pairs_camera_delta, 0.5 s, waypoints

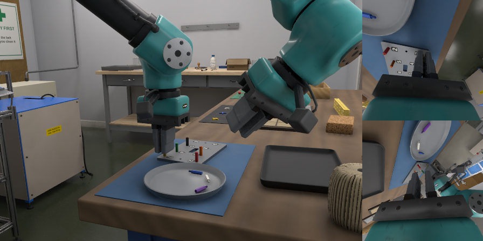R 97 4 519, -60 65 47, -79 -38 -48, 14. L -35 52 653, 2 98 22, -90 -8 43, 5. Camera 224, -2 -98 -22

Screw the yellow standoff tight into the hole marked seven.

R: position x=+0 y=-1 z=+0 | L: position x=+0 y=+0 z=+0 rotation rx=+0.7 ry=+31.9 rz=+7.2 grip=+1
